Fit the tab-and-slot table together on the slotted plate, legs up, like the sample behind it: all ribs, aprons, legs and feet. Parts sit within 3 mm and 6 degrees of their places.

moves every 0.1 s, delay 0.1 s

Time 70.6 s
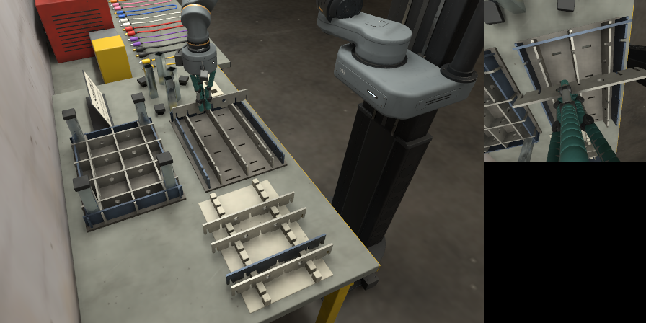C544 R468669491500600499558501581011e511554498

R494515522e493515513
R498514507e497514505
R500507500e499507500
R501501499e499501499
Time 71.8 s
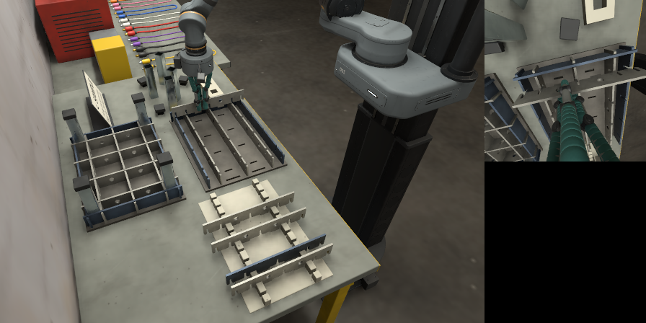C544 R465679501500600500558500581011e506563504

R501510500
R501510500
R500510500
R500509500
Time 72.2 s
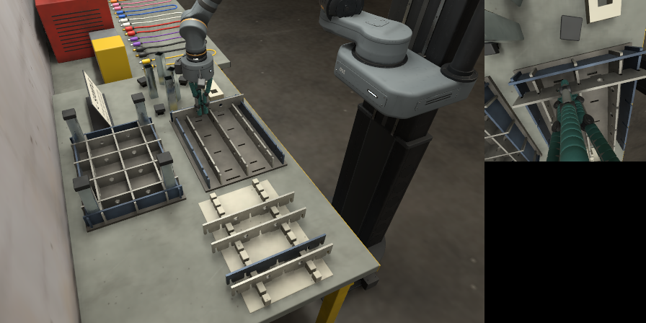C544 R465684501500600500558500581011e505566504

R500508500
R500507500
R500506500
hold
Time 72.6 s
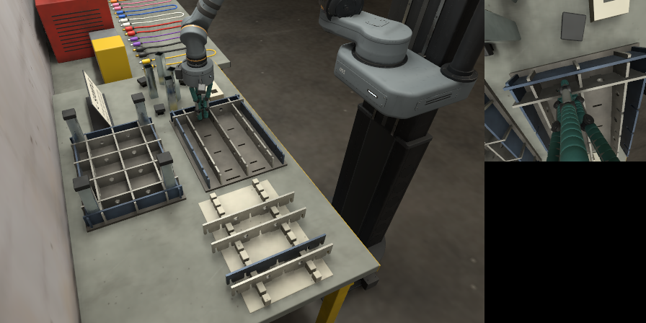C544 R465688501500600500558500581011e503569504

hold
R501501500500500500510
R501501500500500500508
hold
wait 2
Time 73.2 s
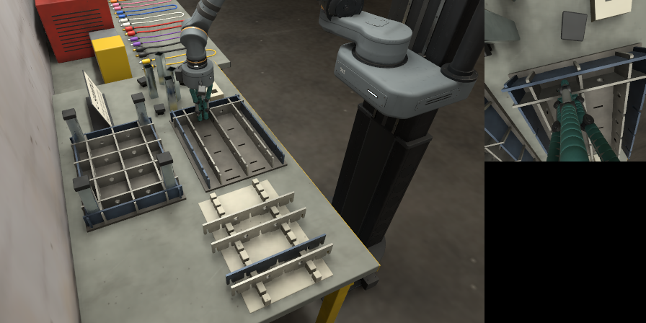C544 R465689501500600501558500581011e503570504

hold
hold
hold
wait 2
R500489500
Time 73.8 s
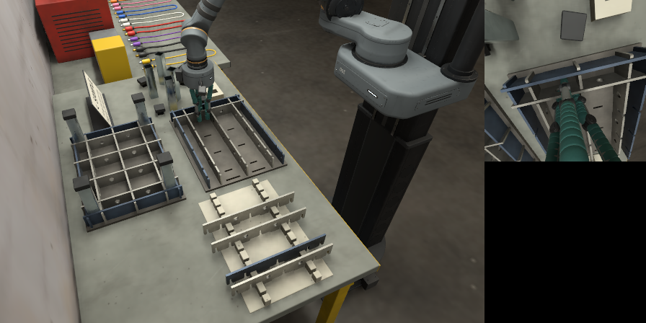C544 R465689501500600501558500581019e503570504

R500478500
R500471500
R501470497
R505477483
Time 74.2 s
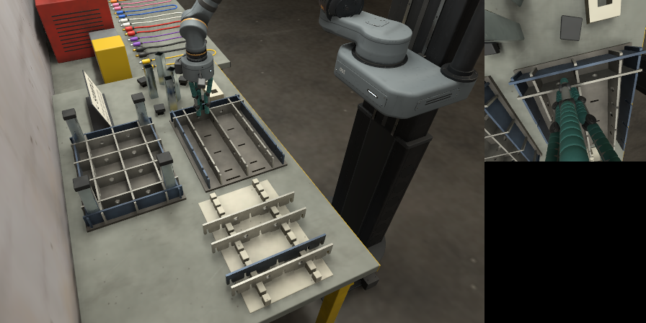C544 R465681501500600501558500581019e506564504

R511488467500500499505
R513495455
R515498450500500500500
R516499449e509498469
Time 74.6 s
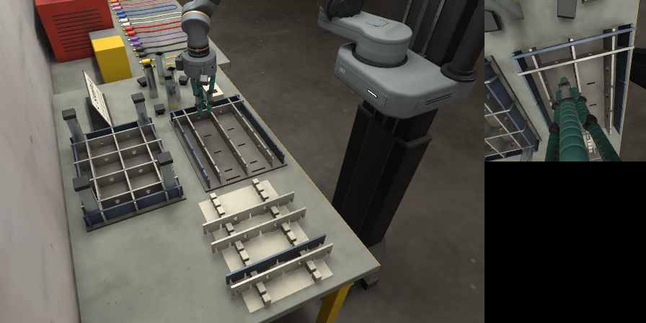C544 R469674489500600500558500581024e509557496

R516500450
R516500449
R515500448
R515501449
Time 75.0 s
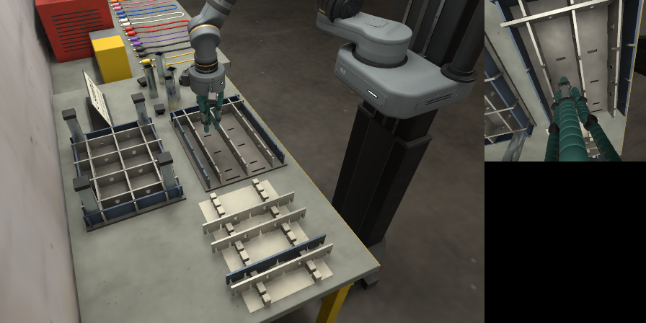C544 R476674466499600501558500581024e513556482

R516500449
R516500449
R516500449
R515500448
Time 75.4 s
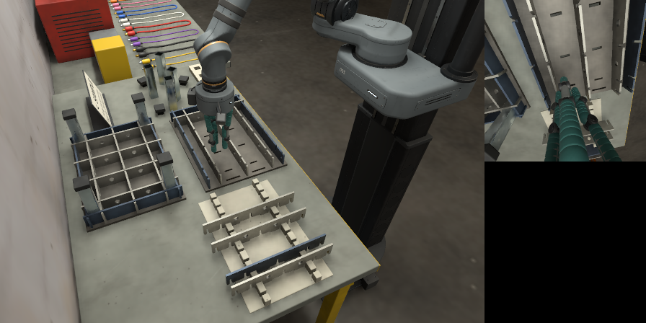C544 R483674443500600501558500581024e515557466

R515500449
R515500449
R515500449e509510468
R516500449e510513469
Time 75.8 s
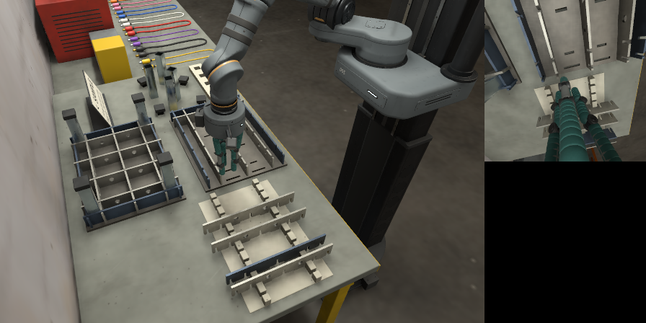C544 R489674420500600501558500581024e519559450

R516500450e509510467
R514502454e507511468
R511504460
R507506473499500500500
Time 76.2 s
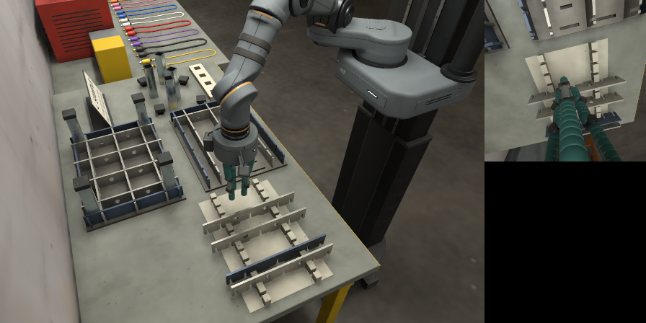C544 R496674398500600501558499581024e523564436

R504508486
R501505495
hold
hold
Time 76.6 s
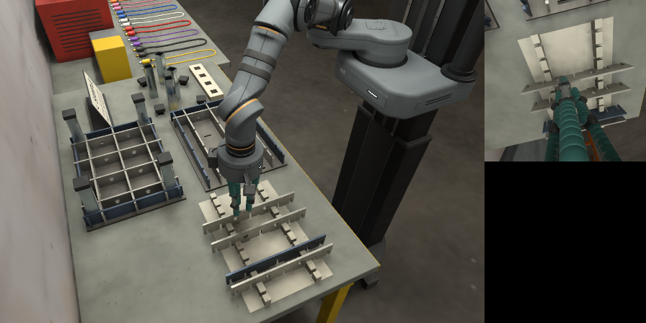C544 R498677390500600501558499581024e523568430

hold
R500507500
R500515500
R500520500
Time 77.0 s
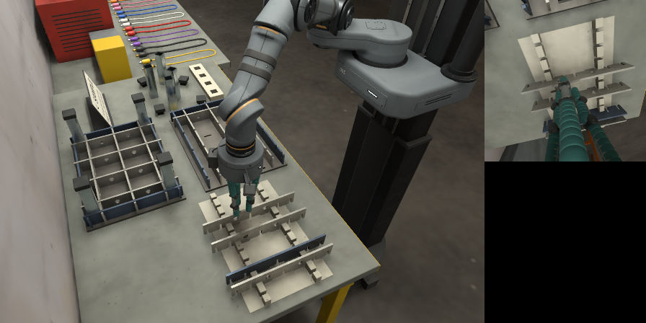C544 R498678390500600500558500581024e523568430

R500521500
R500516500
R500510500499500500476
R500505500
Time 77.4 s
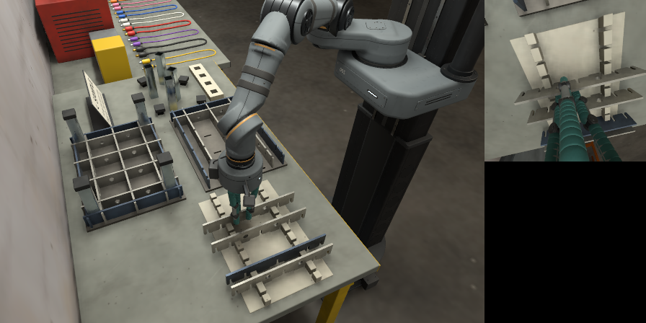C544 R498686390500600500558500581024e522574428

R500502500
hold
hold
hold
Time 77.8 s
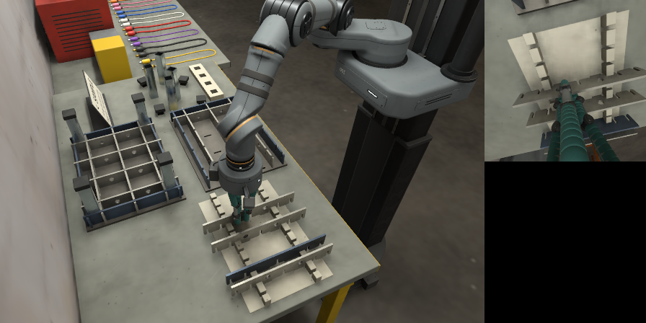C544 R498688390500600499558500581012e522575428

hold
hold
R500490500
R500479500
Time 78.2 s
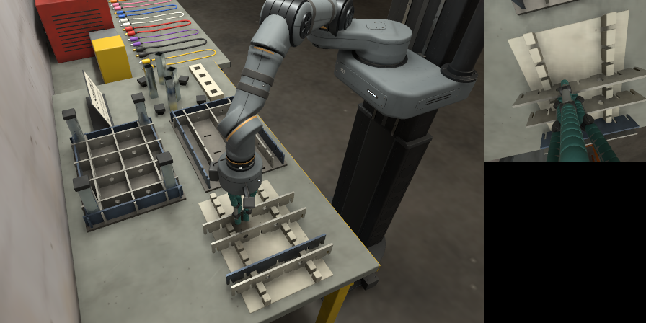C544 R498688390500600500558500581011e522575428

R500469500
R500466503
R497468512
R493474524
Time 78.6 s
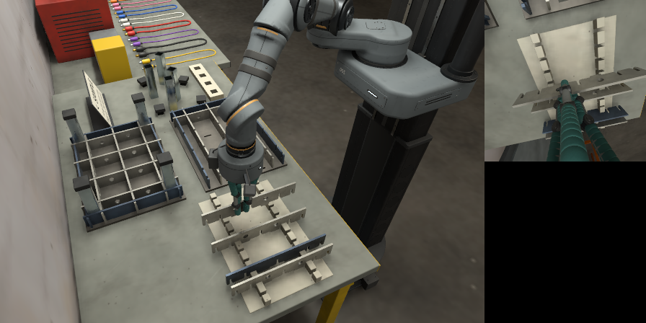C544 R498676390500600499558501581011e524566431

R490483537
R488491547
R487496550
R487498549
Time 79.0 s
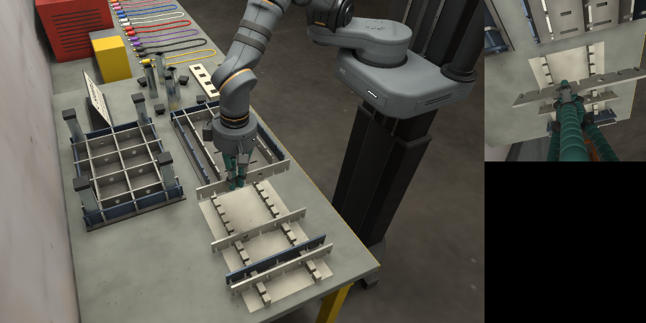C544 R494669406499600499558501581011e523558443

R488499549
R487499550501500500500e495496534
R487499550
R488498550
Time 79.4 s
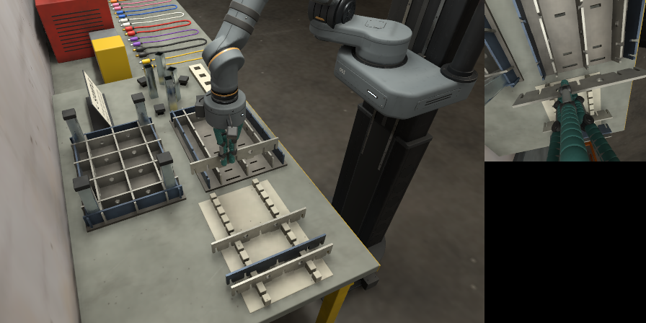C544 R488668428499600499558501581011e520554458

R487499549
R487499548
R486499549
R487499550
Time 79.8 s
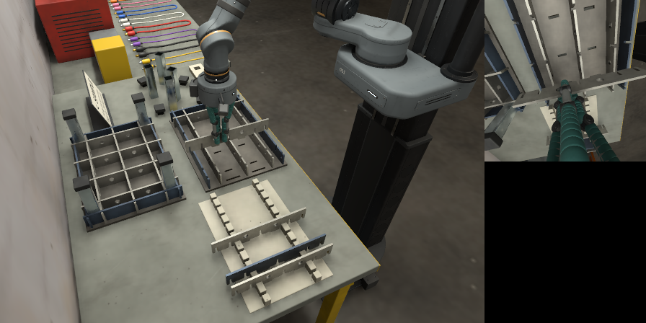C544 R483668450499600499558501582011e518552473

R487500549
R487502548
R489509542
R491514532
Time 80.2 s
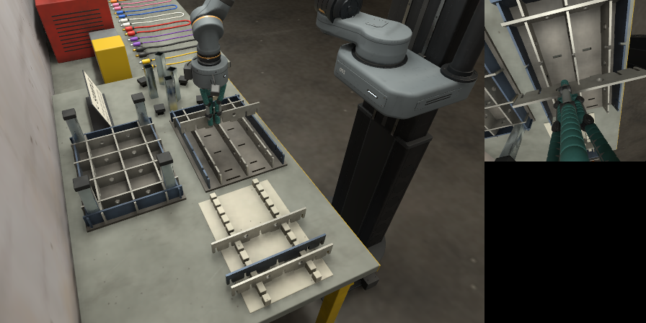C544 R477669472500600499558501582011e515552487

R495515518
R498513507
R501507501
hold
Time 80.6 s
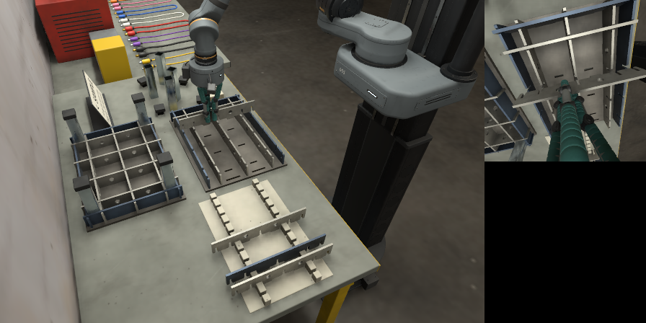C544 R474676481500600499558501581011e511557492

hold
hold
R501501499501500499500
R501504499
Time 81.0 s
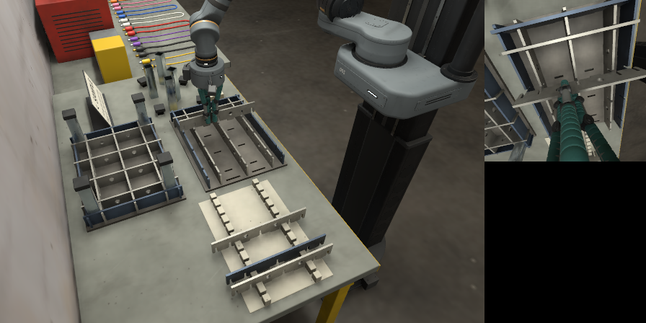C544 R474676481499600500558501581011e511557492

R500507500
R500508501
R500509500
R500511500e498510500
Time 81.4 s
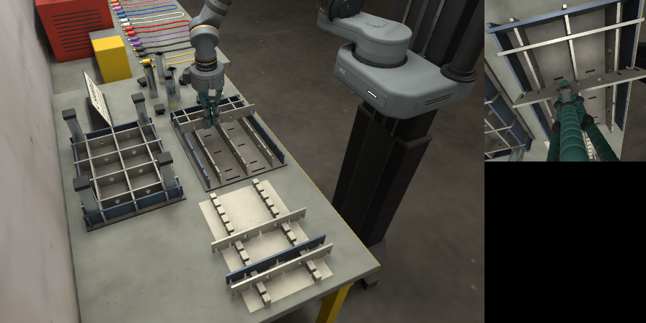C544 R474680481500600500558500581011e509559491

R500511500
R501510500
R500508500
R500508500
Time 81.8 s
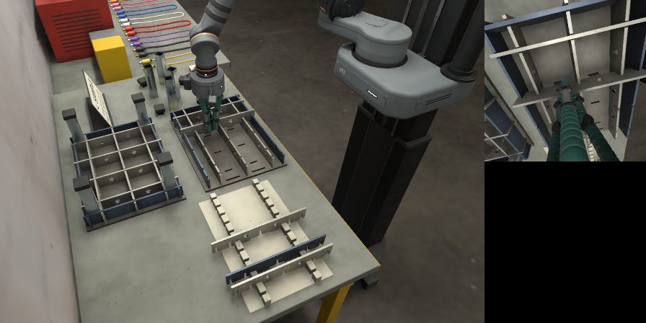C544 R474685481500600500558500581011e508563490

R500507500
R501506500
hold
hold
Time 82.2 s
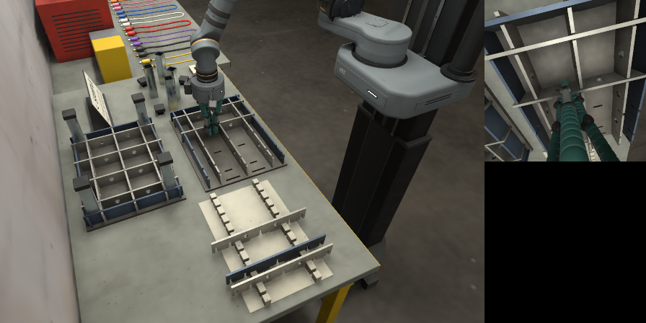C544 R474689481500600500558500581011e507566490

R500501500500500500510
R500501500500500500508
hold
hold
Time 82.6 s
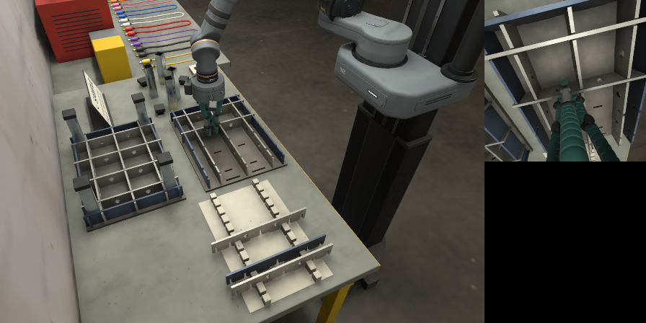C544 R474689481500600500558500581016e507566490

hold
hold
R501490500
R501479500
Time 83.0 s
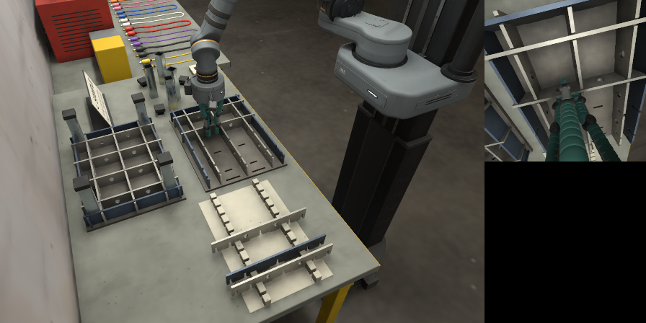C544 R475688481500600500558500581019e506566490

R500471500
R501469497
R505477482
R510488465500500499505
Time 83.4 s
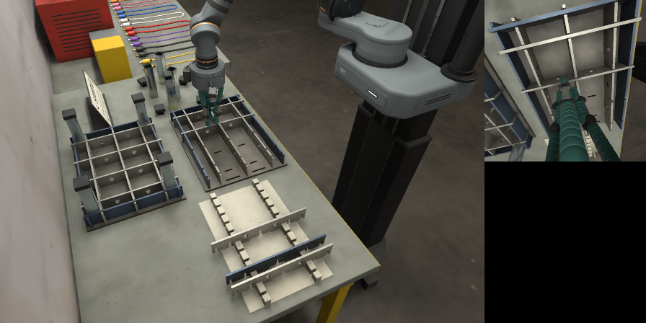C544 R475676480499600500558500581019e511558491

R513496453
R515498448
R516499447e510502467
R516500447
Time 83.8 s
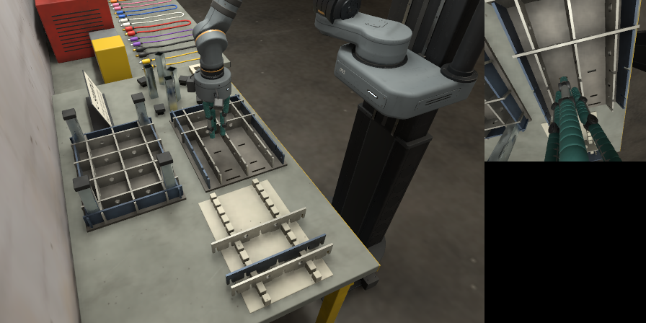C544 R481674459500600500558500581024e514555479

R516500447
R515500446
R515501446
R516500447
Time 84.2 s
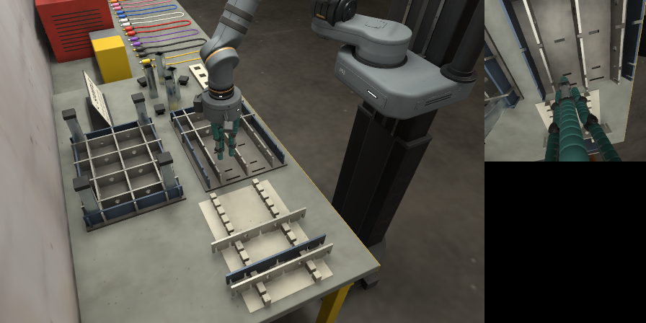C544 R488674435500600501558499581024e518557463

R516500447
R515500447
R515500448
R516500447
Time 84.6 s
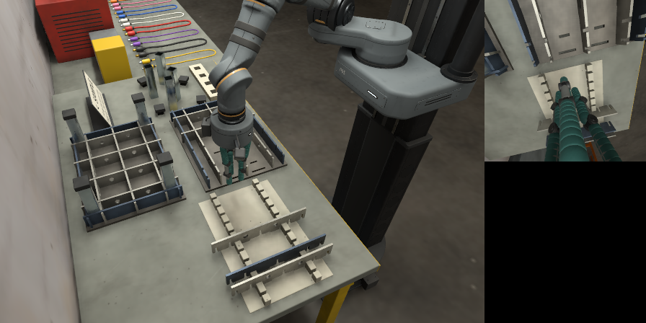C544 R495674411501600501558499581024e521559447

R515500447
R515501447e510515467
R514502451
R513503458
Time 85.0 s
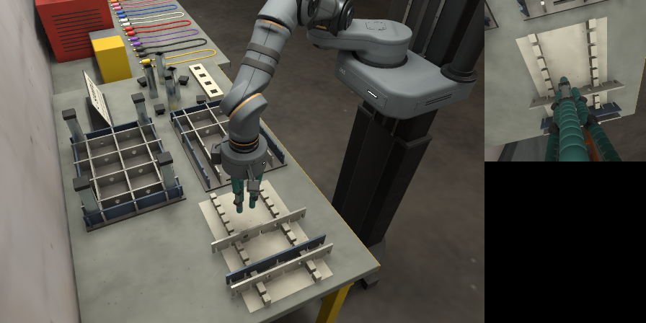C544 R501674388501600501558499581024e525565430

R509506471
R504508484
R501505494
hold
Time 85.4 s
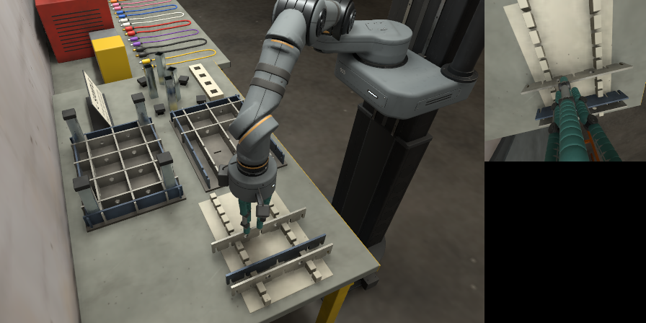C544 R505677376501600501558499581024e527570420

hold
hold
R500508500
R500515501
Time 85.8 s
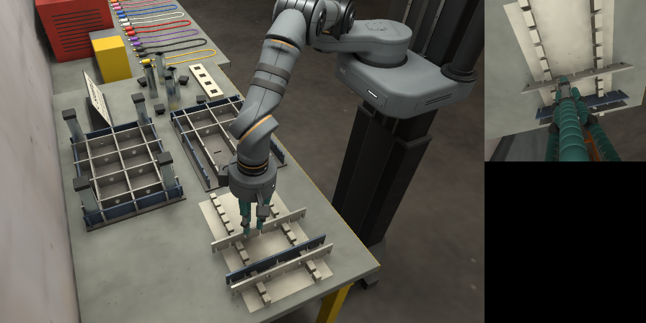C544 R505677376500600500558500581024e527571420

R499520500
R499520500
R500516500499500501500
R501511500499500501476
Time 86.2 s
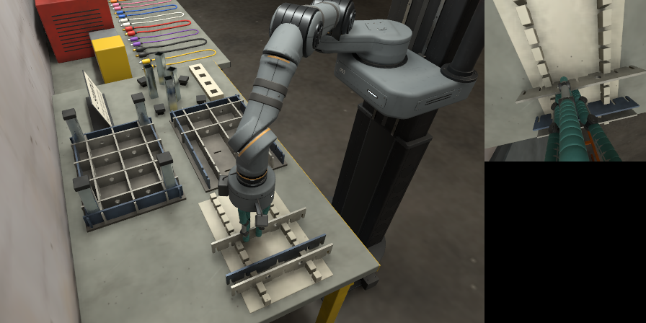C544 R504686377500600500558500581024e526576418

R500505500
R500502500500500500500
R500501500
hold
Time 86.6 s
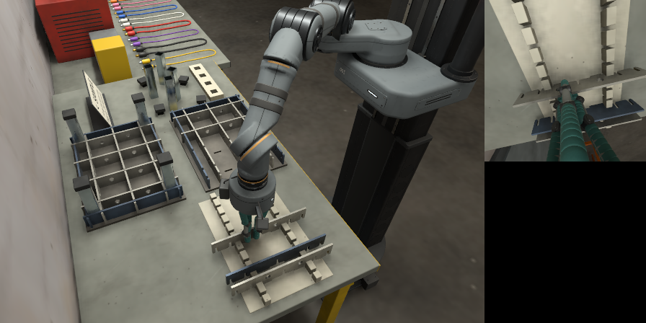C544 R505688376500600500558501581012e526578418

hold
hold
hold
R500491500
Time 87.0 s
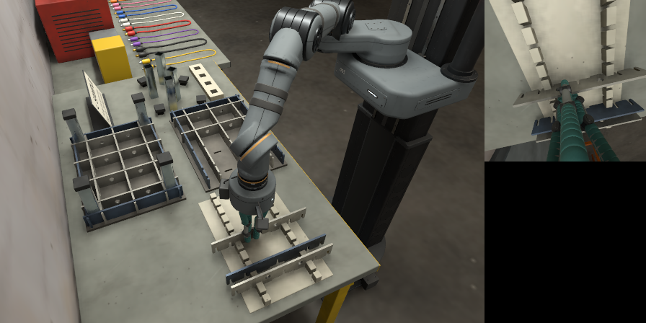C544 R505688376500600500558500581011e526578418

R500480500
R500469500
R500464503
R497466513
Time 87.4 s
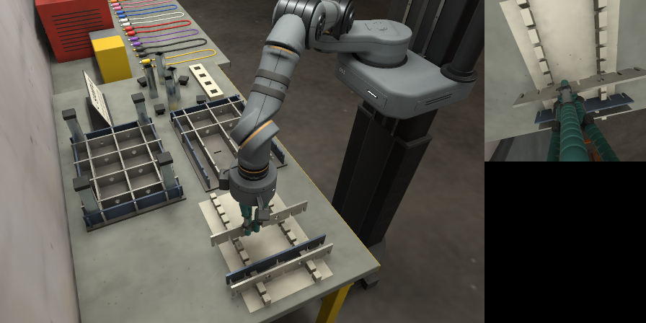C544 R505678377499600499558501581011e527572420

R493472526
R490483539
R488491548
R487496551e493489538
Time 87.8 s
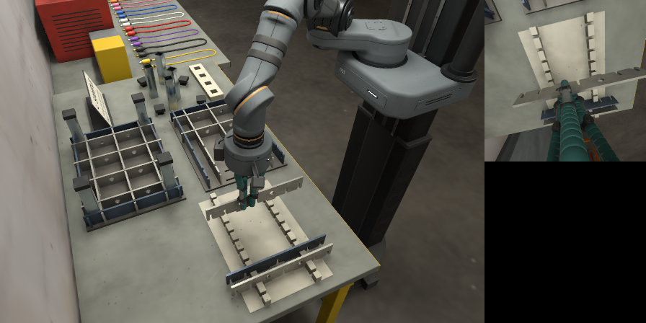C544 R501669390499600499558501581011e527561430

R488498552
R488499552
R487499552
R487499551
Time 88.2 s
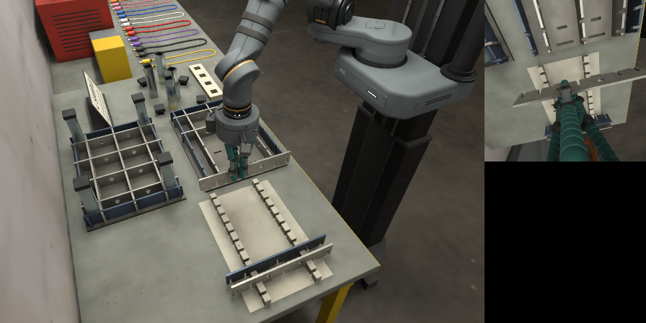C544 R495668413499600499558502581011e524556447

R487499552
R488499552
R488499552
R487500551
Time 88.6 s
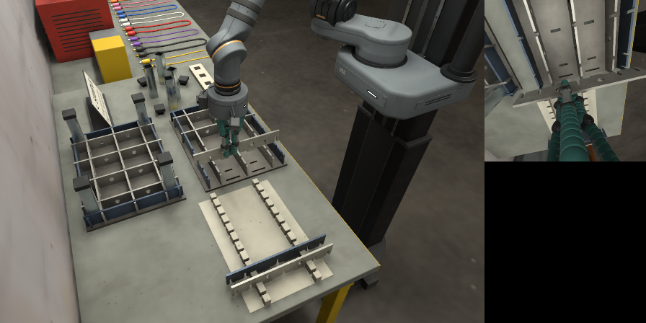C544 R490668436499600499558501581011e521552462

R487502549
R489508545
R491514536
R495516520
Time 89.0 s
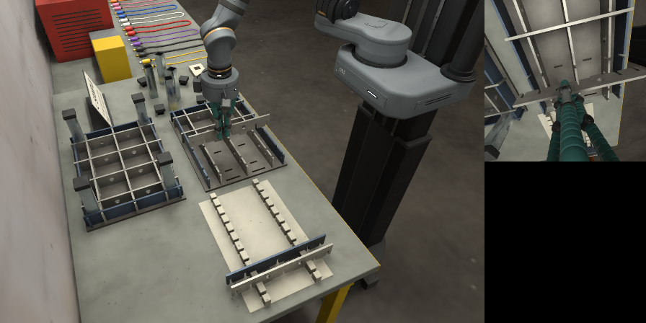C544 R485671457500600499558501581011e518552476

R498513507
R500507501
hold
hold
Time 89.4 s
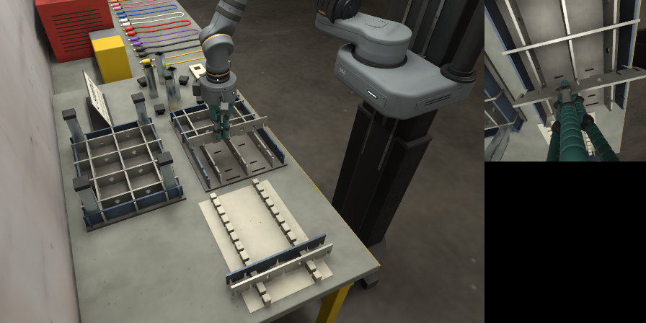C544 R484676460500600500558501581011e515555478

hold
R500501500
R500504499501500499500e499507499
R500506500
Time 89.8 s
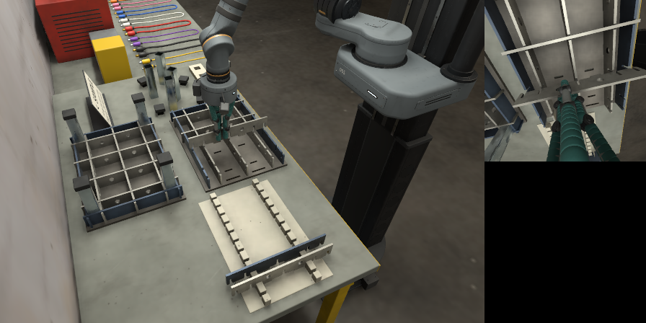C544 R484677460500600500558500581011e515555478

R501508500
R501510500
R501511500
R500511500
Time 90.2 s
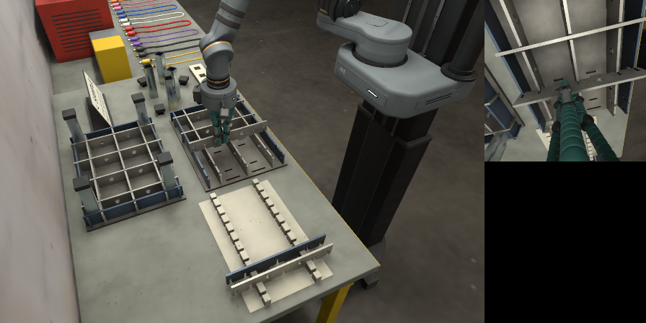C544 R484682460500600500558500581011e514559477

R500510500
R500508500
R501507500
R500507500
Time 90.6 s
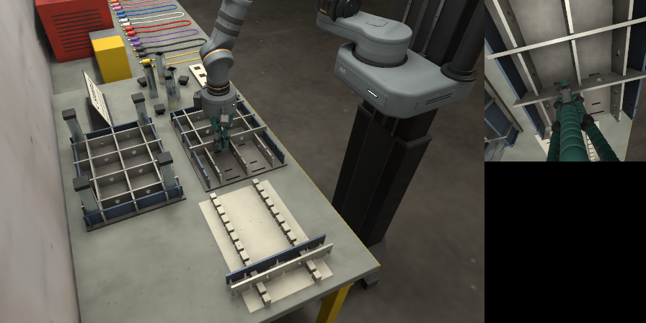C544 R484686460500600500558500581011e512563476

R500506500
R501503500
hold
hold
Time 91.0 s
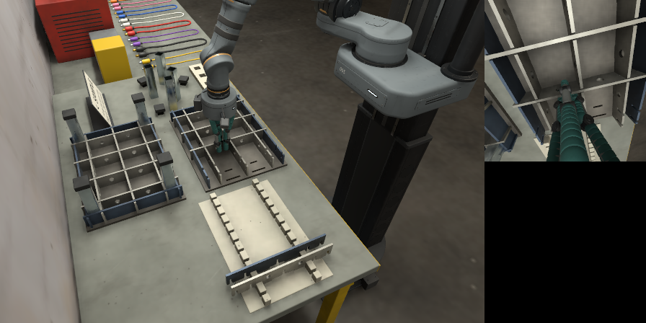C544 R484689460500600500558500581011e511565475

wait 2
R500501500500500500510
R500501500500500500508
hold
R500500500
hold
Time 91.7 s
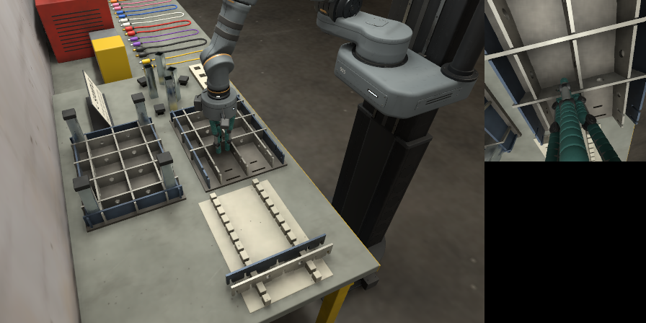C544 R484689460500600500558500581019e511565475

hold
R500490500
R500479500
R501471501
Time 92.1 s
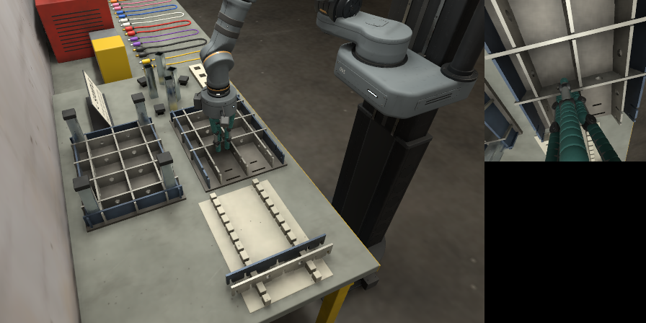C544 R484686460500600500558500581019e512564476

R501469498
R505477483
R510488466500500500505
R513496454
